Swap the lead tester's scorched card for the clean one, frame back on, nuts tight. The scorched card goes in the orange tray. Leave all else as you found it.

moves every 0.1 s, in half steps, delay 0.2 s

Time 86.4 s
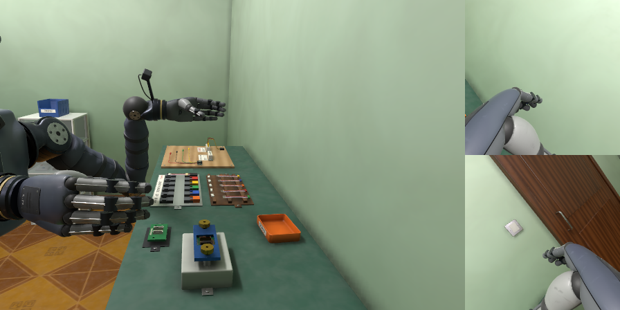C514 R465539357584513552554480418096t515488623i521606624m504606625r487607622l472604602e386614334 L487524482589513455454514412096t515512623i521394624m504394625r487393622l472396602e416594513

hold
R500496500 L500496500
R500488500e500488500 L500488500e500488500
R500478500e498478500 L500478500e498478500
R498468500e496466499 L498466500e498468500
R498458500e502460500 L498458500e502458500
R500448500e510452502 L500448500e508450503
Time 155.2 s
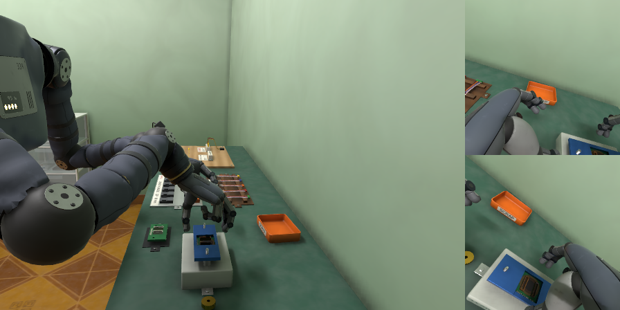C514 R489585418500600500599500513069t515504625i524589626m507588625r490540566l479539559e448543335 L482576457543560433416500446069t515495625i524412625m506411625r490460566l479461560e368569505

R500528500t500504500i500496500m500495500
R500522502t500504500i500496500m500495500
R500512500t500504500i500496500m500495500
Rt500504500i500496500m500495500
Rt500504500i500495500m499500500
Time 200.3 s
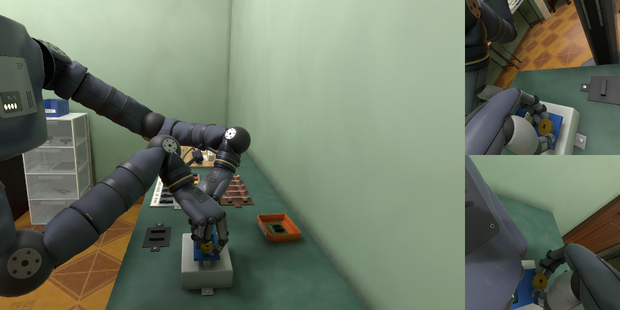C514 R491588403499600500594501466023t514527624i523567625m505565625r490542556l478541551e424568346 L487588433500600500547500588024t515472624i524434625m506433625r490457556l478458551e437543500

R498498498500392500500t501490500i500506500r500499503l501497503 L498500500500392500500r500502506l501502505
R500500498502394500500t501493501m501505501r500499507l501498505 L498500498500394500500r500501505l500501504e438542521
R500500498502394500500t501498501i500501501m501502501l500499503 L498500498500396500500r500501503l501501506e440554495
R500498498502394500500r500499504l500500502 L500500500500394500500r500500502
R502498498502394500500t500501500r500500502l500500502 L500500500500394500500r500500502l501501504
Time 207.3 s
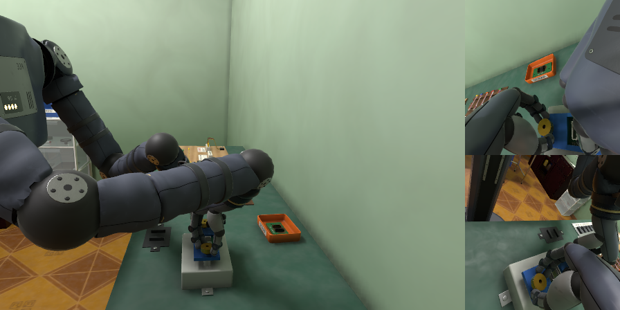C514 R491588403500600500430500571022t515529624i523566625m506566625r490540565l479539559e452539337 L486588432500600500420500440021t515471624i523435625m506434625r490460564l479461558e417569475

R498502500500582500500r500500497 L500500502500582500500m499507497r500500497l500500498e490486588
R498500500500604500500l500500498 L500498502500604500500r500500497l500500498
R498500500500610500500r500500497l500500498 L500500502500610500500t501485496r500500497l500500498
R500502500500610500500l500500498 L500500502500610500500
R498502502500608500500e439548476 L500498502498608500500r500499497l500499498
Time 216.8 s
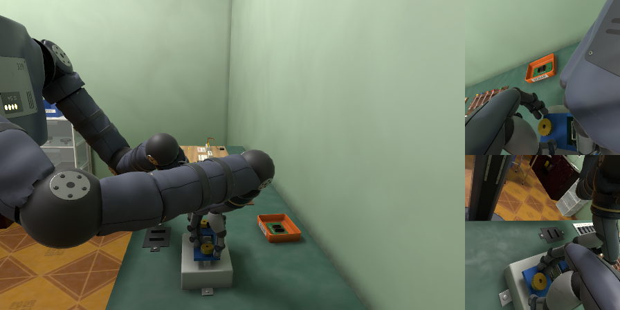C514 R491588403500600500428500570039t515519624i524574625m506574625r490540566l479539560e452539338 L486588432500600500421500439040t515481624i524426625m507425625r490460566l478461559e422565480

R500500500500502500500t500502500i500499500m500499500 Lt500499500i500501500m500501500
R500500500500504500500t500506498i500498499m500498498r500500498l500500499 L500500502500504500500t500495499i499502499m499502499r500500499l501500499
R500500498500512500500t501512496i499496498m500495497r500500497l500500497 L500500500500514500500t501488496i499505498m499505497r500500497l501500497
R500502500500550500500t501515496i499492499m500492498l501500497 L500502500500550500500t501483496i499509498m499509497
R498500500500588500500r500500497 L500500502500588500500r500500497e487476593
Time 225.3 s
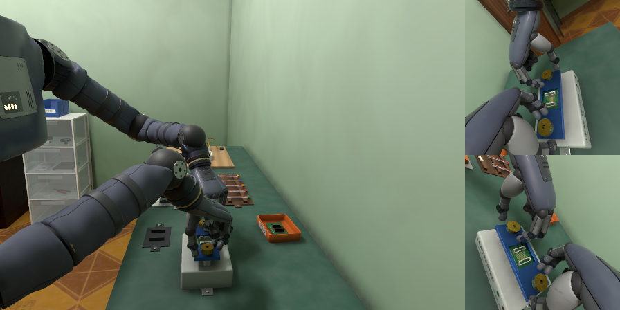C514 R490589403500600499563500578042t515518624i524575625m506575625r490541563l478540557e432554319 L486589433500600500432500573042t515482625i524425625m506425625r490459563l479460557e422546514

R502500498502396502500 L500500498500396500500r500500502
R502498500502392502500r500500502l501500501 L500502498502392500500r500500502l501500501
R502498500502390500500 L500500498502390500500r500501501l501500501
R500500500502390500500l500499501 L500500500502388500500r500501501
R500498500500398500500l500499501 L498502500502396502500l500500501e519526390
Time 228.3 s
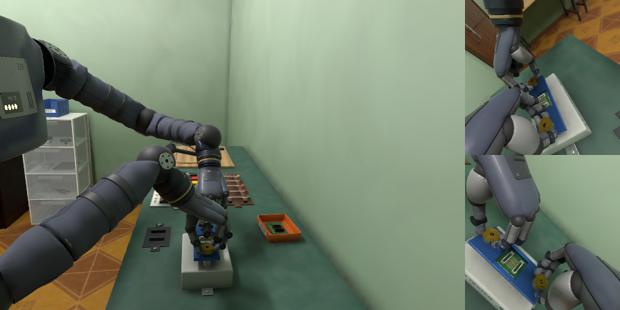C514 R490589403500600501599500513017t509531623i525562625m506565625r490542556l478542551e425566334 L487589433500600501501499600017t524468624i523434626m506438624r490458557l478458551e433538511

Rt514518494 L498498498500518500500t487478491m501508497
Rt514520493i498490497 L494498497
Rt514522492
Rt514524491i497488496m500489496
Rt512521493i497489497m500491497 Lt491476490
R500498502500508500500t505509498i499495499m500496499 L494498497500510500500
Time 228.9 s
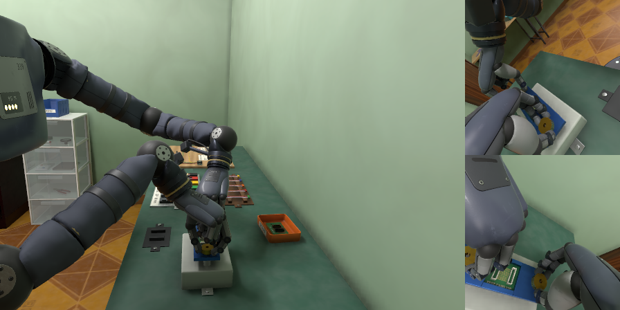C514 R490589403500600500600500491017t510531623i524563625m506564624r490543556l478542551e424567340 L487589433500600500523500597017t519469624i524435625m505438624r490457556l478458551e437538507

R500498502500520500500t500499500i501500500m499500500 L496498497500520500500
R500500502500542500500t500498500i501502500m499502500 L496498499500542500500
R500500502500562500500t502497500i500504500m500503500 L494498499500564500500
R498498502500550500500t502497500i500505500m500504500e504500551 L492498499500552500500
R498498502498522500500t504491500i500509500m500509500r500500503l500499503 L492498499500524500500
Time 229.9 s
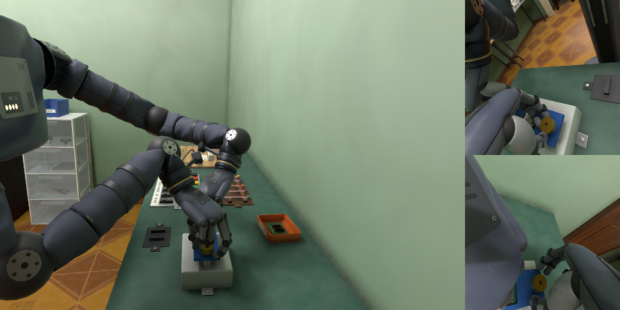C514 R491589403500600500589500454041t514518624i524575625m506574625r490541563l479540556e425568352 L488589432500600499557501582004t503459620i524436625m506443623r490457556l478458551e443536498

Rr500500502l500500502 Li497515495m499507497
Ri500501500m501501500 Lt513483494
Rt500491500i500509500m501510500r500500502 L493498507t512489496i497511497m500502499r500501501l500500501
Rt500490500i500511500m500511500 L491498509502500500500t510507502i499497500m501488502r500500503l500500503
L491500509504502501500t508526504i501483500m501474503r500502508l501502506
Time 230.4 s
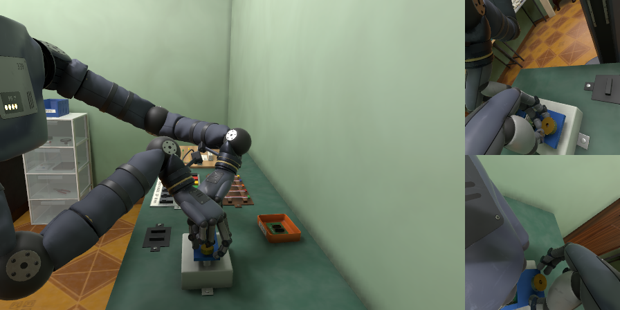C514 R491589403500600500589500454045t515517624i524577625m506577625r490541565l478540559e425568352 L488589432500600499557501582004t504459621i524436625m505445622r490457556l478458551e443536498

Lt507531503i501479500r500502508l501502507
R498488502 L493490507t511530502i500482500m500480501r500502506
R498474502 L500472502t505514500i499492500m500491500r500501503l500501503
R501460496502500498500 L502456502498494502500t503504500
R502448488507498497500 L501444504495488503500
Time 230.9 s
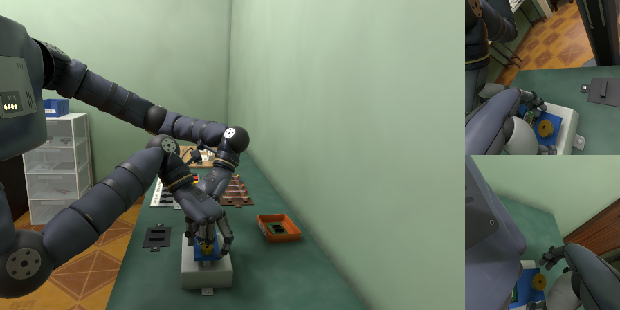C514 R490586403500600500589500454062t515508624i524586625m506586625r490541566l478540559e426568352 L486586433500600500558500582064t515494624i524414626m506415625r490460565l479461559e443535499

R501450470521496493500 L500450512491474509500t500498500
R500460447537494485500 L499468522485458516500
R501474429547492481500 L495484530480446521500
R502482423554490478500e413520393 L495492530478444523500e447516556
R502488421556490476500e400510391 L497496530478444523500
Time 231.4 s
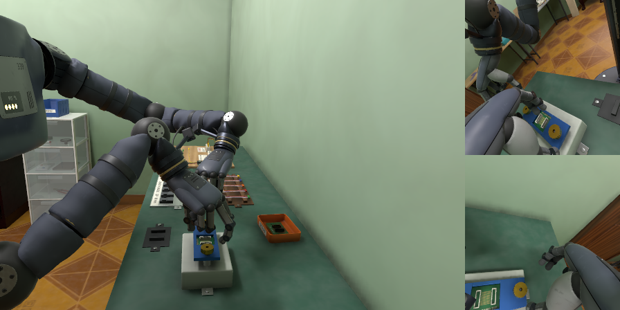C514 R491575394509596525591502458062t515508624i524586625m506586625r490541566l478540559e418570340 L486575437491599488530515594063t515492624i524414626m506414625r490460566l478461560e437535508

R504490422556490476500 L497496530479442521500
R503490428554490478500 L495498530479442521500
R502492434550492479500 L493498529479444521500
R504494448539494484500 L493498529479444521500
R504496464528496488500 L493498529478444523500
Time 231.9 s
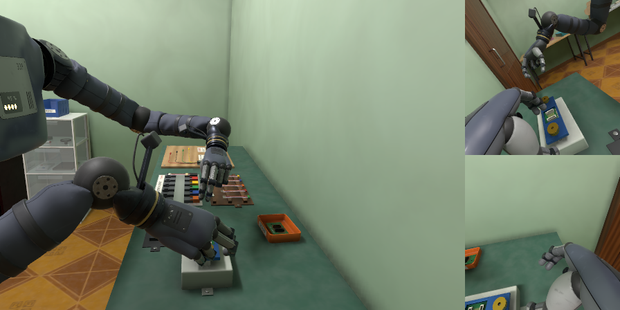C514 R492571375522569569595501468062t515508624i524586625m506586625r490541566l478540559e392569315 L485574444485591461474534590063t515492624i524414626m506414625r490460566l478461560e420539523

R503498480515498492500 L495498532478444523500e430492544
R501500492507500497500 L493498531480444521500
L491498529480444521500
L492498527479442521500
L492498525479444521500
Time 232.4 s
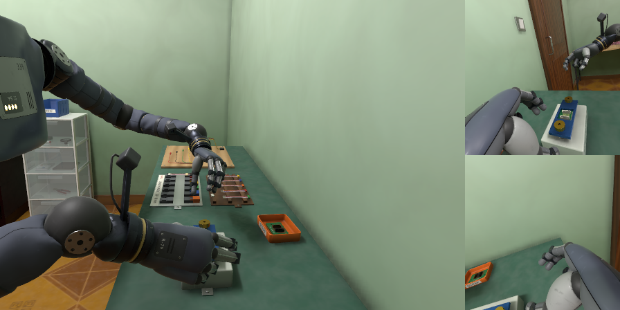C514 R493570370525557578595500470062t515508624i524586625m506586625r490541566l478540559e386567309 L483573451494578438426538555063t515492624i524414626m506414625r490460566l478461560e401537534

L494498523481448519500
L497500522485456516500
L498500516490470511500
L497496506491482507500
L496496501493488507500e490500502
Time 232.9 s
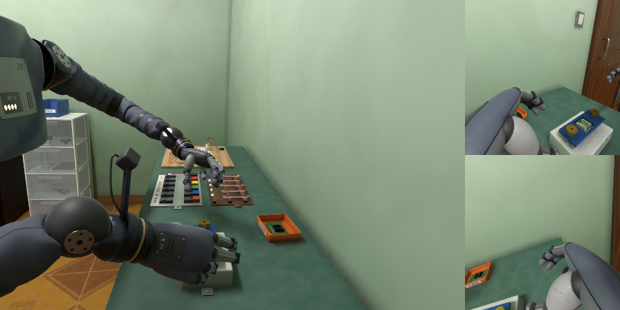C514 R493570370525557578595500470062t515508624i524586625m506586625r490541566l478540559e386567310 L482572457512569428405529513063t515492624i524414626m506414625r490460566l478461560e394525542

L497498504495486507500e473530494
L497500508495482507500
L498500510495482505500
L498500510495484505500e471530489
R500500500 L498498510493478509500e466536485
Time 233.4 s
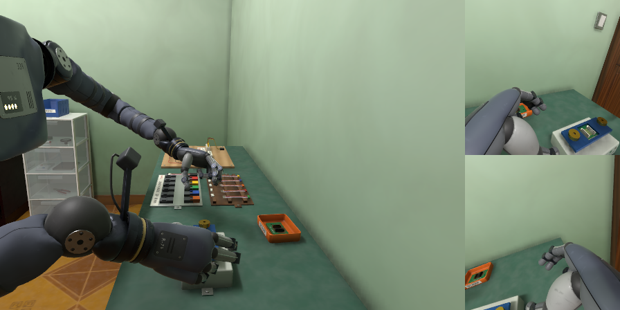C514 R493570370525557578595500470062t515508624i524586625m506586625r490541566l478540559e386567310 L482571458518565426403524498063t515492624i524414626m506414625r490460566l478461560e387532540

L496498514486464514500
L491498519481452517500
L490496525481448519500
L492496523483452518500
L496498514488466512500
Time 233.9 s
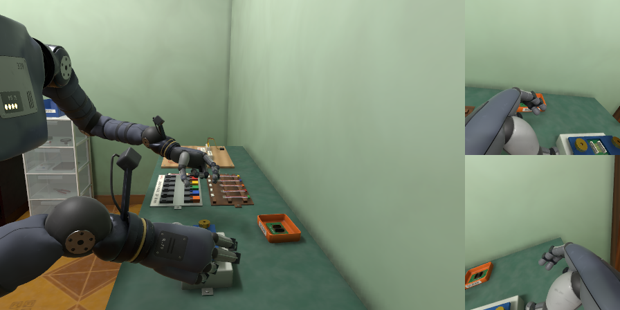C514 R493570370525557578595500470062t515508624i524586625m506586625r490541566l478540559e386567310 L481570463535559427408509462063t515492624i524414626m506414625r490460566l478461560e372550529

L499500506493480507500
L502500502497492504500
L500500500500498502500
hold
hold
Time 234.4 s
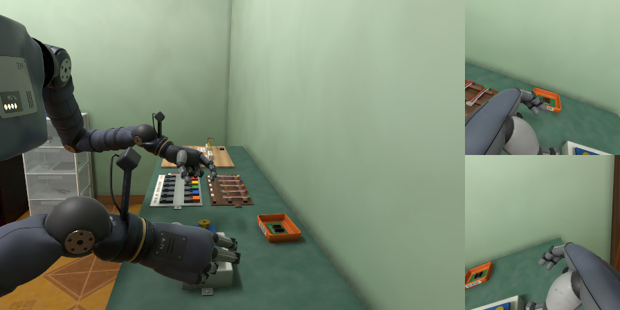C514 R493570370525557578595500470062t515508624i524586625m506586625r490541566l478540559e386567310 L481570465544557431416500446063t515492624i524414626m506414625r490460566l478461560e367558521

hold
hold
L500498498
hold
L500500498
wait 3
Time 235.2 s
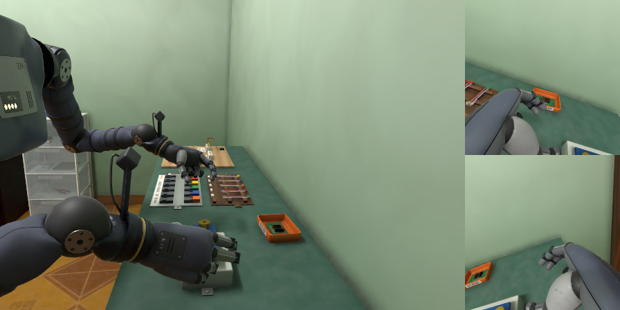C514 R493570370525557578595500470062t515508624i524586625m506586625r490541566l478540559e386567310 L481570465544557431416500446063t515492624i524414626m506414625r490460566l478461560e368558520

hold
hold
hold
hold
hold
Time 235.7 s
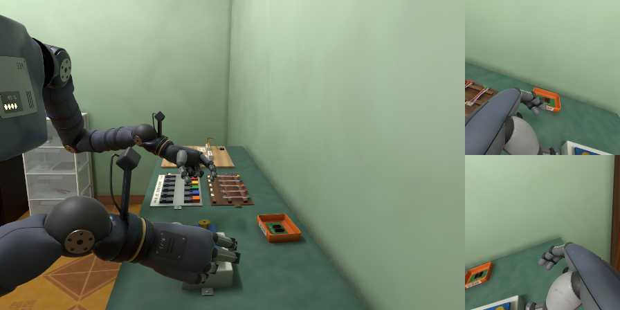C514 R493570370525557578595500470062t515508624i524586625m506586625r490541566l478540559e386567310 L481570465544557431416500446063t515492624i524414626m506414625r490460566l478461560e368558520

done
